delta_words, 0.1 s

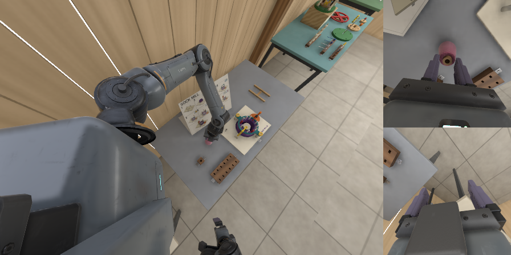R 126 733 -234, 0 100 0, 17 0 -98, 94. L 128 861 263, 0 100 0, 96 0 -28, 36. Base. Head 80 68. Camera 953, 0 93 37, 100 0 0

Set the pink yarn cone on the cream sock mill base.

R right 0 L down 6 away 1 tipaway 0 close 4 B500500500 E500500
